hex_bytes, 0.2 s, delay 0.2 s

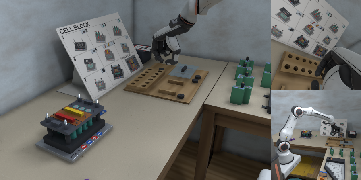R 124 365 993, 5 100 3, -65 0 76, 3, tips 24 49 155, 26 85 157, 9 62 105, -14 57 94, -30 56 84. Base. Camera 469, 0 44 90, 100 0 0

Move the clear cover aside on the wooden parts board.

59581C8607C77C0650FAB800800800800800800800800800800800800800800800800800800
